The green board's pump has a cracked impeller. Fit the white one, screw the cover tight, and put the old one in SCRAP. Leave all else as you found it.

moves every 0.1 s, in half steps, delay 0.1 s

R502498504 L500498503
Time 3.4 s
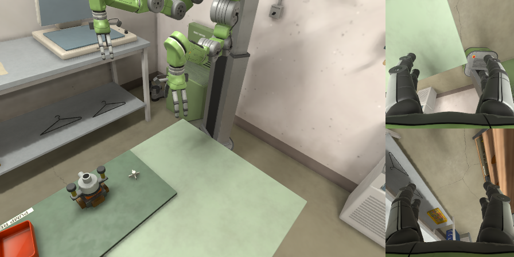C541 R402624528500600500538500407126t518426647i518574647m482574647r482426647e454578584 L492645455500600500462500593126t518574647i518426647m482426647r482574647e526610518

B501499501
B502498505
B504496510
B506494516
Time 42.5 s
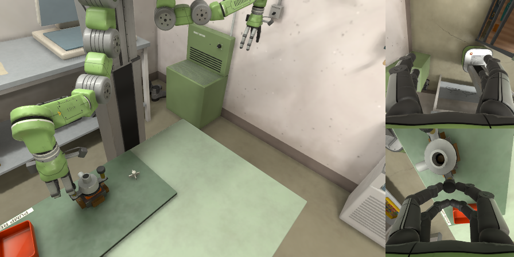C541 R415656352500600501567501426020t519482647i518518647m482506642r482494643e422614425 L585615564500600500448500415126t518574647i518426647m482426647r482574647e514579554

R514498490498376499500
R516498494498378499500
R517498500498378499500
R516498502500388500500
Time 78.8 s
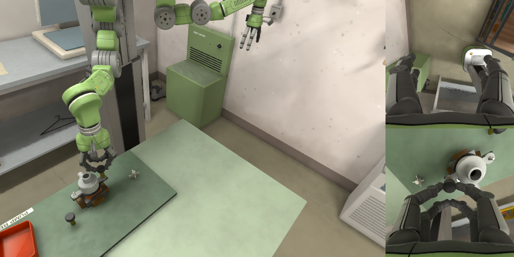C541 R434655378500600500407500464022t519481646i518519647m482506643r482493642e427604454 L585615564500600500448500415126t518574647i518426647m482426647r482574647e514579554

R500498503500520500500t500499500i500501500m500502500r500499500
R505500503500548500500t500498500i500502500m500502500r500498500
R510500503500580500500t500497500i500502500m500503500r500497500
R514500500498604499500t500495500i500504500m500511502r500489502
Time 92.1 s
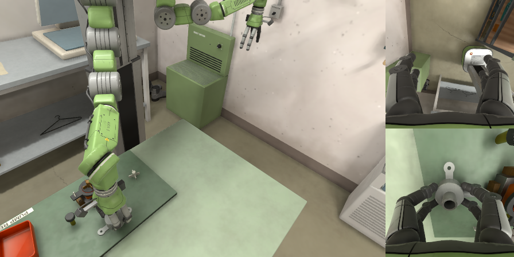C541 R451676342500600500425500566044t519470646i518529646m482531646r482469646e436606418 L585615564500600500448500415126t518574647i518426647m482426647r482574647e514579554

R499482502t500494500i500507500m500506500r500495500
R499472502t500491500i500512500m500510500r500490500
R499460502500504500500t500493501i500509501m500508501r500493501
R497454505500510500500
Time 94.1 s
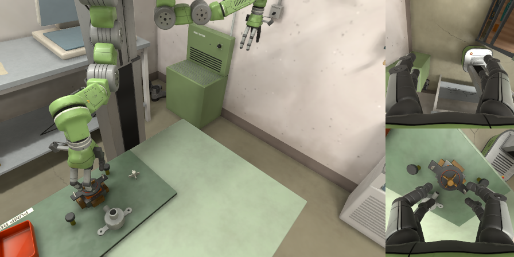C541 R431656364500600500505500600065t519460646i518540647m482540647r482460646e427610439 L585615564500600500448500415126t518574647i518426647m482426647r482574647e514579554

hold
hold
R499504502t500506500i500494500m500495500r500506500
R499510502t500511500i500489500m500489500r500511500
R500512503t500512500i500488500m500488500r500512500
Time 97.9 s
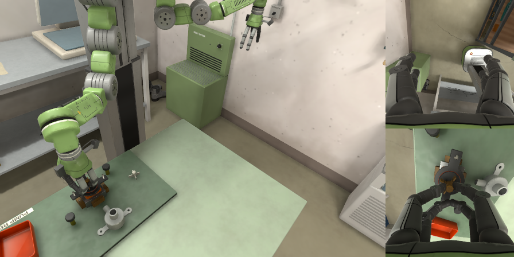C541 R425662360500600500587500451008t519488645i518512646m482505643r482495643e426617435 L585615564500600500448500415126t518574647i518426647m482426647r482574647e514579554

R511494498500414500500
R516494499501390498500
R518494503501378498500
R517494507501376498500
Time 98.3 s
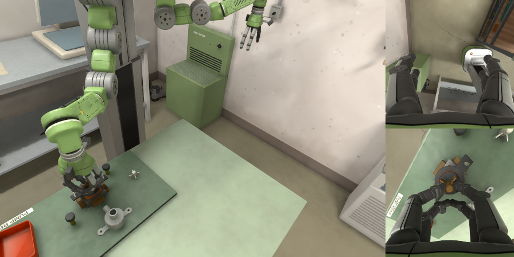C541 R428662360500600501598499520008t519488645i518512646m482505643r482495643e426615435 L585615564500600500448500415126t518574647i518426647m482426647r482574647e514579554

R516494512498376499500
R514494515498376499500
R510494517500376500500
R506494519500376500500
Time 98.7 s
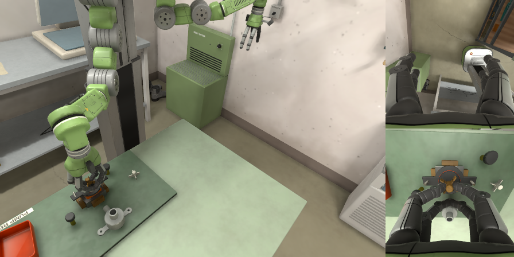C541 R431661362500600500546500589008t519488645i518512646m482505643r482495643e427613438 L585615564500600500448500415126t518574647i518426647m482426647r482574647e514579554

R501494520501376498500
R498496520501378498500
R496496517500392500500
R495498514500412500500
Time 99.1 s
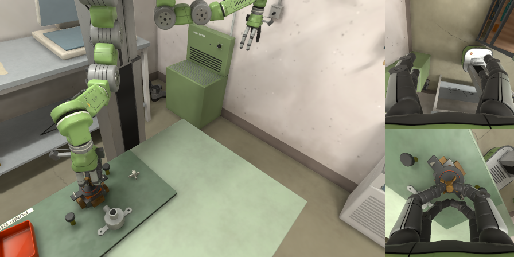C541 R431660366500600501464500593008t519488645i518512646m482505643r482495643e427611441 L585615564500600500448500415126t518574647i518426647m482426647r482574647e514579554

R494498508500448500500
R497504505
Rt500519491i500471484m500480489r500520488
Rt500512494i500480490m500488494r500512494
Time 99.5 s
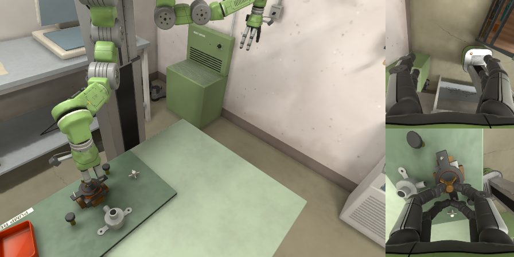C541 R431661367500600501444500583008t519488645i518512646m482505643r482495643e427610442 L585615564500600500448500415126t518574647i518426647m482426647r482574647e514579554

R498496499t500508497i500486494m500494498r500506498
R497490498r500506497
R493480493498500499500m500493497
R479478481t500510496
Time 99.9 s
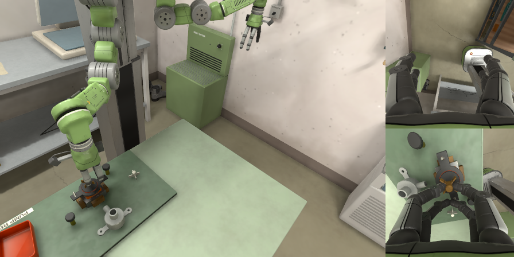C541 R430659366500600500444500583009t519487646i518512646m482506643r482494643e427610442 L585615564500600500448500415126t518574647i518426647m482426647r482574647e514579554

R467482464497500500500
R450486445496500502500
R441492431494500501500
R434496424494500501500t500511495i500484493m500491496r500509496
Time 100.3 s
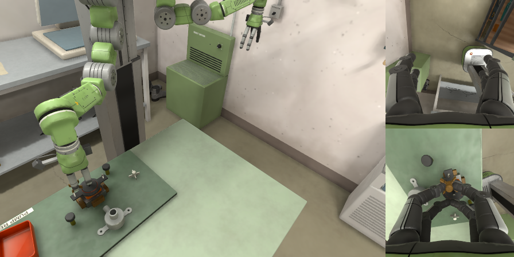C541 R421656356500600498444502583009t519487646i518512646m482506643r482494643e425607432 L585615564500600500448500415126t518574647i518426647m482426647r482574647e514579554

R432500420493500503500t500514494i500481491m500488494r500512494
R431502421492500501500t500516493i500478489m500484492r500516492
R431504421492500501500t500518491i500474486m500482489r500519489
R434508424492502501500t500520489i500471483m500479487r500521487
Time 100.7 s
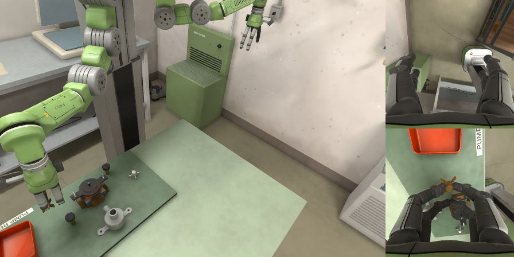C541 R407657339499600494444504583008t519488646i518512646m482505643r482495643e419602418 L585615564500600500448500415126t518574647i518426647m482426647r482574647e514579554

R439510427493502503500t500522488i500468481m500476485r500524485
R445514436493500503500
R452516444493500503500
R461518458494500501500
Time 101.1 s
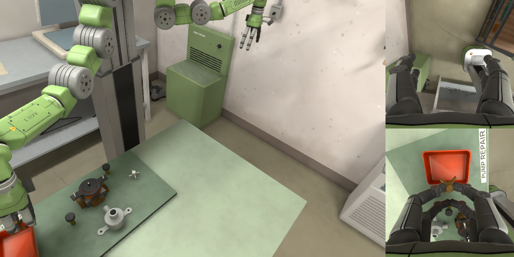C541 R396660325498600491444506583008t519488645i518512646m482505643r482495643e413595406 L585615564500600500448500415126t518574647i518426647m482426647r482574647e514579554

R471518468494500501500
R481520482
R491520491
R497516498497500500500t500519490i500472484m500480488r500520488
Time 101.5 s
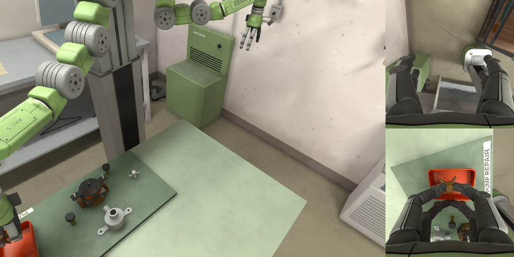C541 R391664319498599489444507583008t519488645i518512646m482505643r482495643e411592401 L585615564500600500448500415126t518574647i518426647m482426647r482574647e514579554

R500512500t500512494i500480490m500488494r500512494
R500506503t499508496i500486494m500494497r500507497
R500504503
Rt500510496
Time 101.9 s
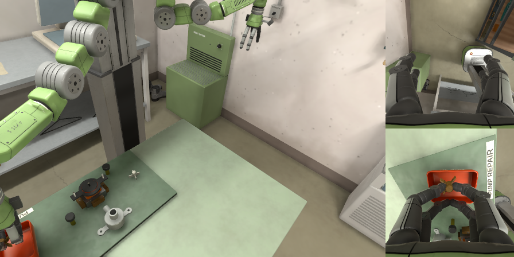C541 R391666319497599489444508583009t518487646i518512646m482506643r482494643e411592401 L585615564500600500448500415126t518574647i518426647m482426647r482574647e514579554

hold
hold
hold
hold
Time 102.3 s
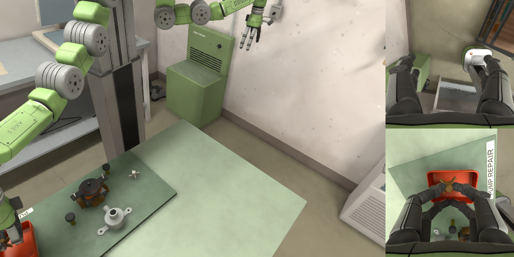C541 R391666319497599488444508583009t519487646i518512646m482506643r482495643e411592401 L585615564500600500448500415126t518574647i518426647m482426647r482574647e514579554

R499498504
hold
hold
R500496503
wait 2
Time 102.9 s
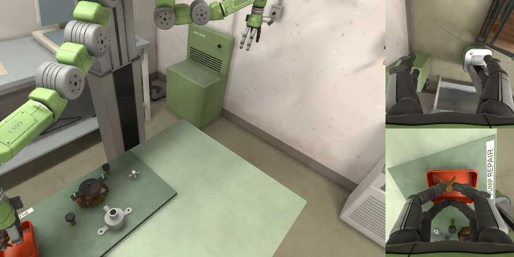C541 R391666319497599488444508583009t519487646i518512646m482506643r482495643e411593401 L585615564500600500448500415126t518574647i518426647m482426647r482574647e514579554

R503512507
R504526508503500500500
R504538508503498500500
R503538502t500511495i500485493m500491496r500509496
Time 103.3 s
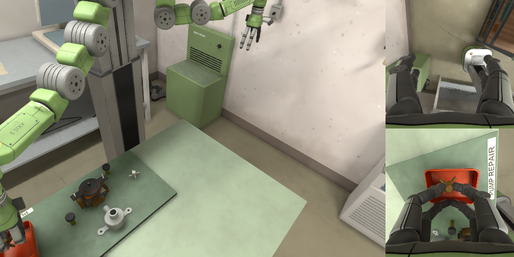C541 R392670320497599490444507583009t519487646i518512646m482506643r482495643e411593400 L585615564500600500448500415126t518574647i518426647m482426647r482574647e514579554

R502536504t500510496i500487494m500493497r500507497
R499524502t500511495i500485493m500491496r500509496
R499516502t500510496i500487494m500493497r500507497
R499510502
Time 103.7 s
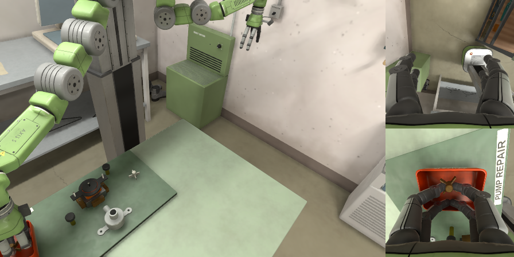C541 R392677320498599490444507582009t519487646i518512646m482506643r482494643e410592398 L585615564500600500448500415126t518574647i518426647m482426647r482574647e514579554

R499506502
R499504502
hold
hold
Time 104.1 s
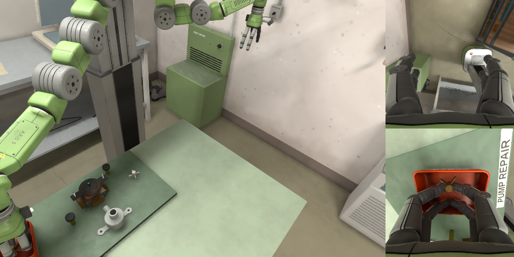C541 R392679320498599490444507582009t519487646i518511645m482506643r482494643e410591398 L585615564500600500448500415126t518574647i518426647m482426647r482574647e514579554

Rt500512495i500485494m500491496r500509496
Rt500511496i500487495m500493497r500507497
Rt500508497i500490497m500494498r500505498
R499500504500498500500t500503499i500497499m500498499r500502499
Rt500499500i500500499m500501500r500499500
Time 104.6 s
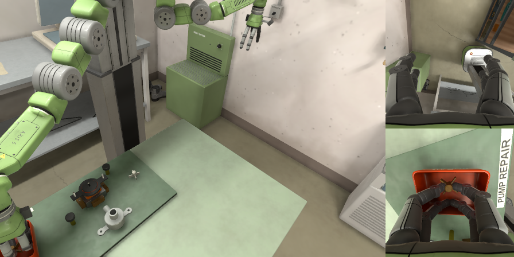C541 R392678320497599490443507582010t519487646i518512646m482506644r482494644e410592398 L585615564500600500448500415126t518574647i518426647m482426647r482574647e514579554

R499500504500498500500t500499500i500501500r500499500
Rt500498500i500502500m500502500r500498500
R499498502t500498500i500502500m500502500r500498500
Rt500498500i500502500m500502500r500498500
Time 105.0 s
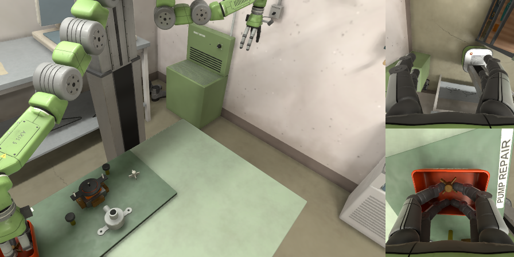C541 R392679320497599490443507582014t519484646i518514646m482509644r482492644e410592398 L585615564500600500448500415126t518574647i518426647m482426647r482574647e514579554

Ri500502500m500504501r500495501
R500492503i500503501m500506502r500493502
R500482503m500506502
R500472503m500505501r500495501
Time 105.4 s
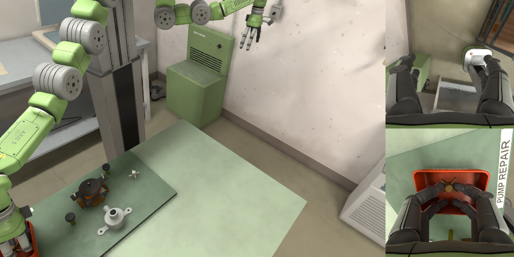C541 R392677320498599490443507582018t519483646i518517646m482514645r482486645e411592399 L585615564500600500448500415126t518574647i518426647m482426647r482574647e514579554

R500456503500498500500t500499500i500501500m500504501r500497501
R505444511502496501500
R520440527502494501500r500498501
R541444546503492500500
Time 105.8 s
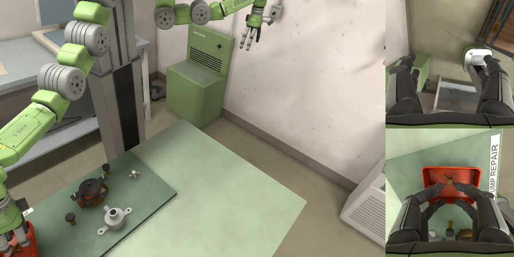C541 R394667322497599490440506580020t519482646i518518646m482517646r482483646e412595403 L585615564500600500448500415126t518574647i518426647m482426647r482574647e514579554

R558454563503488500500
R567462575504482501500
R573472581504480501500
R573478581504478501500
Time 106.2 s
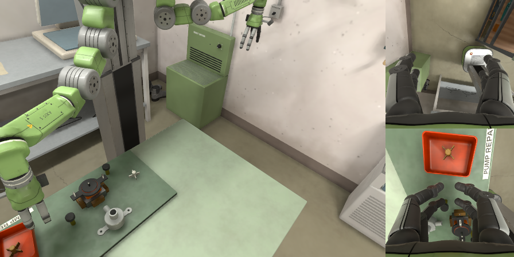C541 R407659336498600491432505573020t519482646i518518646m482518646r482482647e419603418 L585615564500600500448500415126t518574647i518426647m482426647r482574647e514579554

R574486582507476500500
R573490581507474500500
R573494581507474500500
R573496581506472499500
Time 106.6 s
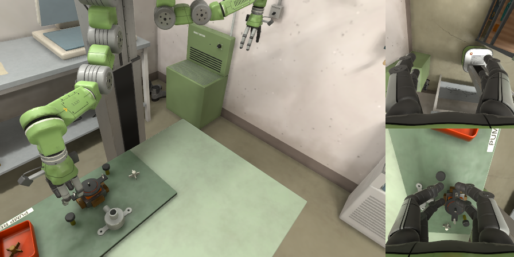C541 R423656353498600494420502560020t519482646i518518646m482518646r482482647e425607433 L585615564500600500448500415126t518574647i518426647m482426647r482574647e514579554

R574500582506472499500
R574502582506474499500
R573506581506476499500
R573510581506476499500e506498561 Le500502500
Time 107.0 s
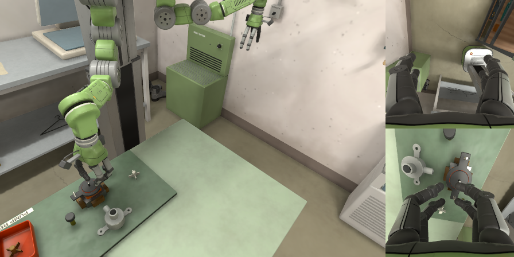C541 R438657369499600496410501544020t519482646i518518646m482518646r482482647e428609447 L585615564500600500448500415126t518574647i518426647m482426647r482574647e514579554

R569516579506478499500
R567520575506480499500
R560526564504484498500
R551528553503488500500
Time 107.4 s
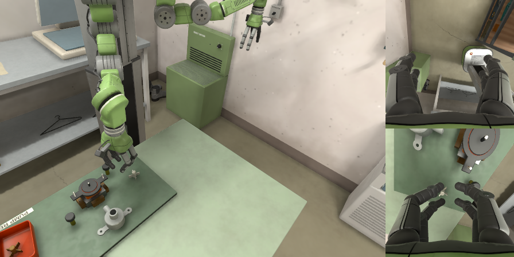C541 R453660385499600498405500531020t519482646i518518646m482518646r482482647e428610457 L585615564500600500448500415126t518574647i518426647m482426647r482574647e514579554

R539530542503492500500
R527530531
R516528519501498498500
R507524510501498498500
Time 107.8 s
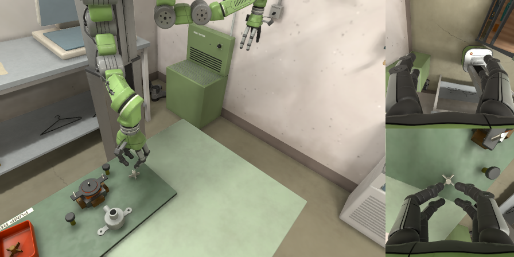C541 R459667391499600500404499527020t519482646i518518646m482518646r482482647e427612461 L585615564500600500448500415126t518574647i518426647m482426647r482574647e514579554

R502518504
R499514502
R497508500
R497506500
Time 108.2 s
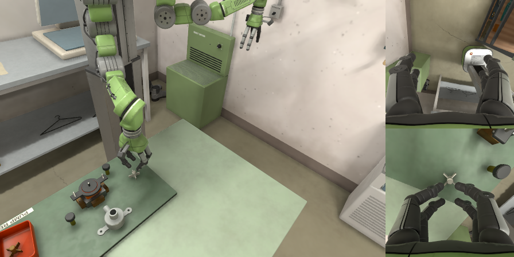C541 R460670392499600500404499526020t519482646i518518646m482518646r482482647e427613462 L585615564500600500448500415126t518574647i518426647m482426647r482574647e514579554

hold
hold
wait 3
R497502498
hold
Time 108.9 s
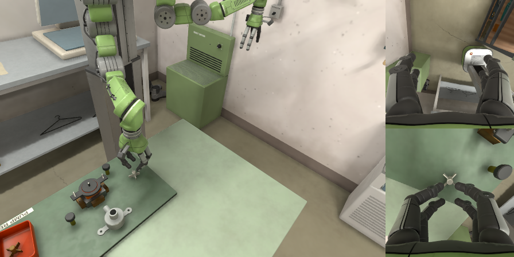C541 R460670392500600500404500526020t519482646i518518646m482518646r482482647e427613462 L585615564500600500448500415126t518574647i518426647m482426647r482574647e514579554

hold
R497498500
hold
R497502500t500498500i500502500m500502500r500498500
R497512500
R497524500500500497500
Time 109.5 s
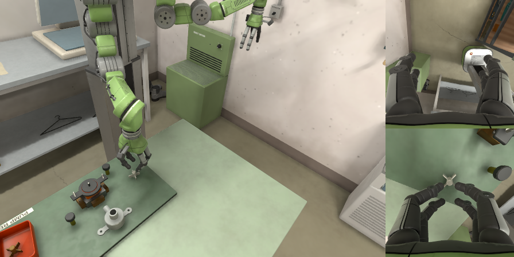C541 R459671392500600500404500526022t519481646i518518646m482518646r482481647e427614462 L585615564500600500448500415126t518574647i518426647m482426647r482574647e514579554

R497528500
R499524502
R500518500
R500514500
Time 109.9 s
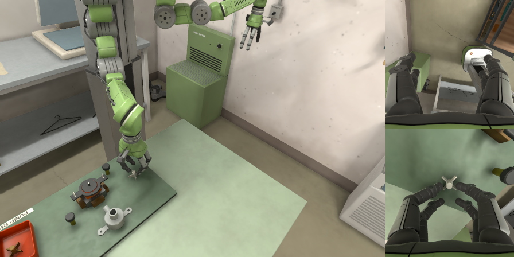C541 R459676392501600500404501527024t519480646i518519646m482519646r482480647e427615462 L585615564500600500448500415126t518574647i518426647m482426647r482574647e514579554

R497510500
R497506500
hold
hold
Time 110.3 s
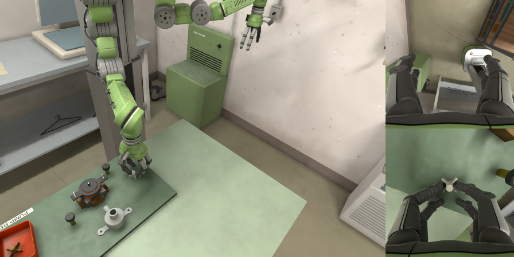C541 R459678392501600500404501526024t519480646i518520646m482520646r482480647e427616462 L585615564500600500448500415126t518574647i518426647m482426647r482574647e514579554

R497500500
hold
Rt500502500i500498500m500498500r500503500
R497500500502498501500t500508500i500495500m500496500r500506500
R497500500502496501500t500507500m500496500
Ri500495500m500496500r500506500
R499500502500502500500t500504500i500495500m500496500r500505500
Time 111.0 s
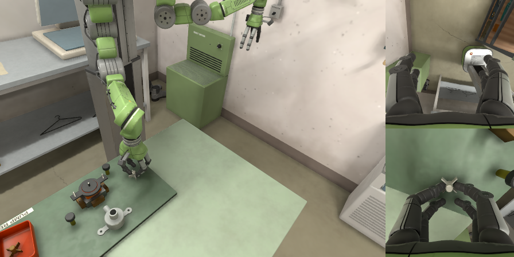C541 R459678392500600501403500525013t519487646i518516647m482516646r482485647e427615462 L585615564500600500448500415126t518574647i518426647m482426647r482574647e514579554

Rt499500500i500499500m500496500
Rt500501500i500498499m500499500r500502499
Rt500509496i500486494m500488495r500513494
R498496499t500518491i500474487m500477488r500524487
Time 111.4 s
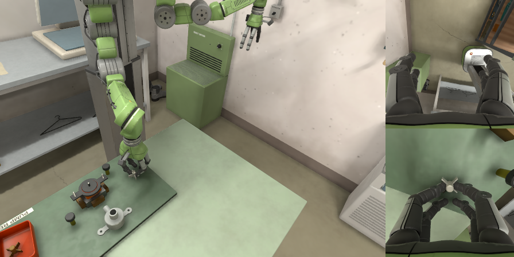C541 R459678392500600501403500526012t518487647i518514647m482512646r482490646e427615462 L585615564500600500448500415126t518574647i518426647m482426647r482574647e514579554

R498484499t500523488i500468482m500473484r500528483
R495470497500498500500t500521489i500470484m500477487r500523486
R481454489500494500500t500521489
R465440477500488500500
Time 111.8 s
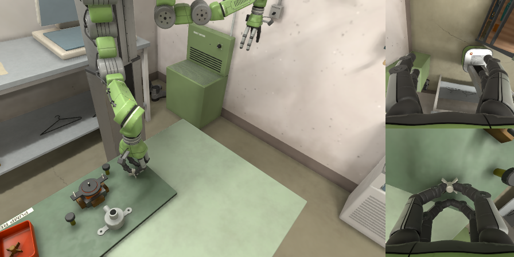C541 R459674391500600500403500525008t518489646i518512646m482507643r482497643e427614461 L585615564500600500448500415126t518574647i518426647m482426647r482574647e514579554

R445434464500480500500i500471484r500522487
R430436453500474500500
R422444447500472500500t500520490i500472485m500479488r500521488
R420450443500472500500
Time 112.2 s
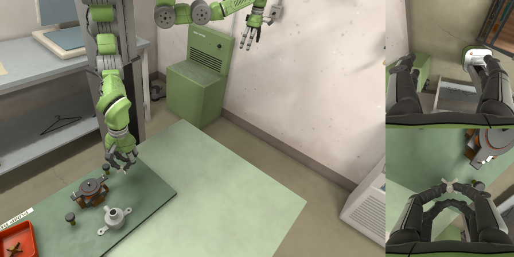C541 R447661383501600500401501510008t518489646i518512646m482507643r482497643e428609456 L585615564500600500448500415126t518574647i518426647m482426647r482574647e514579554

R425462447502474501500
R431474451500478503500
R443486460499484502500m500479489
R453496469499490502500t500519490m500480489r500520488
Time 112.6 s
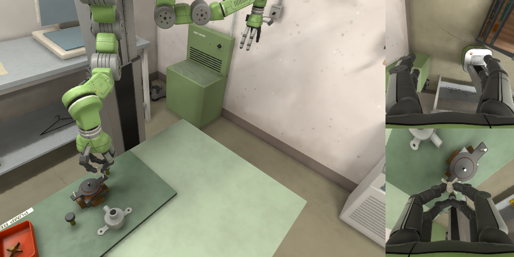C541 R432654373500600500400500493008t518489646i518512646m482507643r482497643e427604447 L585615564500600500448500415126t518574647i518426647m482426647r482574647e514579554

R469508481499494502500i500473486
R483516490
R492516497500498500500
R496512499
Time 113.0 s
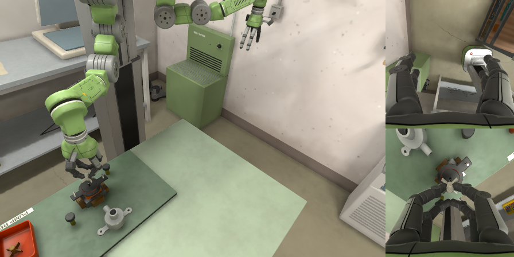C541 R427656369500600500401500489008t518489646i518512646m482507644r482497643e426605445 L585615564500600500448500415126t518574647i518426647m482426647r482574647e514579554

R499510502
R499508502
hold
hold
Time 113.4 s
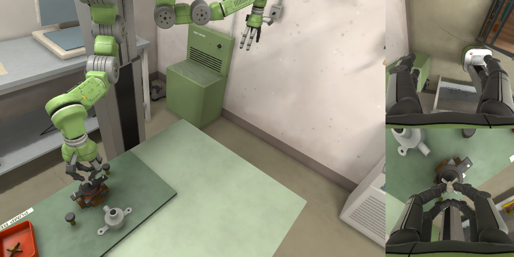C541 R427658369500600500401500489008t518489646i518512646m482507644r482497643e426606445 L585615564500600500448500415126t518574647i518426647m482426647r482574647e514579554

hold
R500500497t500527484i499463476m500470480r500530479
R500502493498500499500t500528483i499461474m500468478r500532477
R501504496t500529482i499460473m500467477r500532476
R498506499t500528483i499460473
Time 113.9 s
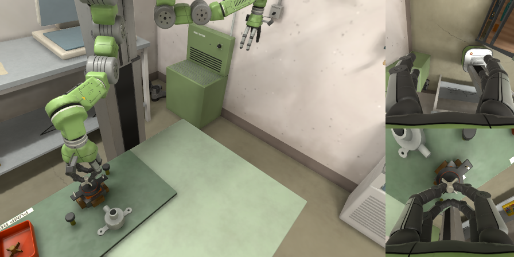C541 R427659368500600500401500489007t518490645i518512646m482507643r482497643e426606444 L585615564500600500448500415126t518574647i518426647m482426647r482574647e514579554

R499508502
R499508502500502500500
R499508502500510500500
R502510501500522500500
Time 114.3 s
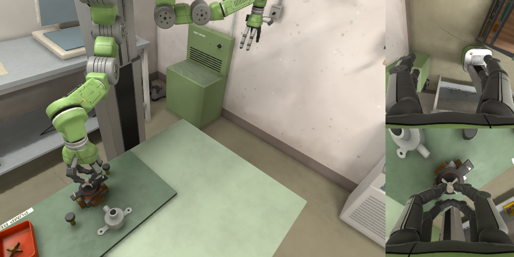C541 R427660368500600500400500492007t518490645i518512646m482507643r482497643e426606444 L585615564500600500448500415126t518574647i518426647m482426647r482574647e514579554

R504516501500542500500
R507522500500564500500
R511528498501588498500
R514532498501604498500
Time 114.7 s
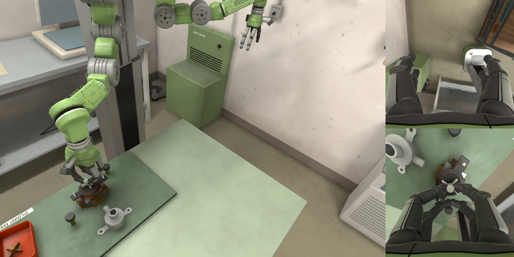C541 R429662367500600498406500534007t518491644i518513646m482507643r482497643e426609444 L585615565500600500448500415126t518574647i518426647m482426647r482574647e514579554

R513536492503614500500
R513540489504620498500
R509544487505622496500
R506548487503616495500
